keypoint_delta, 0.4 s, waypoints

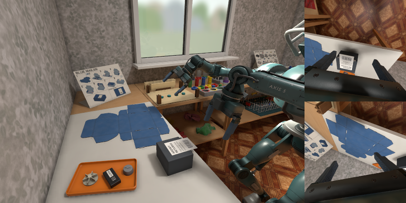R 102 286 883, -73 68 -6, 53 50 -68, 110. L 237 330 504, -26 96 1, 26 8 -96, 110. Base. Camera 495, -1 40 92, 100 3 0

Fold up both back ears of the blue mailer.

R488506479575598514553496460 L500499500500501500500501500
